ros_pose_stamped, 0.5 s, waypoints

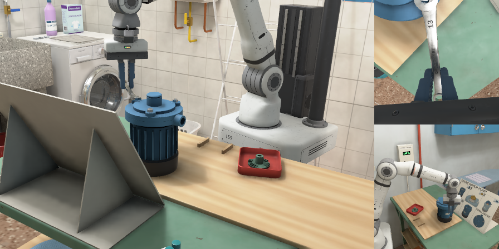R 573 -99 197, 0 0 -100, 89 -45 0, 12. Base. Camera 1234 792 493, -67 -66 -35, -71 71 3
pose: {position: {x: 0.5729, y: -0.0989, z: 0.1972}, orientation: {x: 0.852, y: 0.524, z: 0.000, w: 0.001}}
gripper: {position: 0.0121}
base: {forward: 0.0000, left: 0.0000, turn_left: 0.000}

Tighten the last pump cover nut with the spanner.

pose: {position: {x: 0.5409, y: -0.0755, z: 0.1978}, orientation: {x: 0.933, y: 0.360, z: 0.002, w: -0.004}}
gripper: {position: 0.0000}
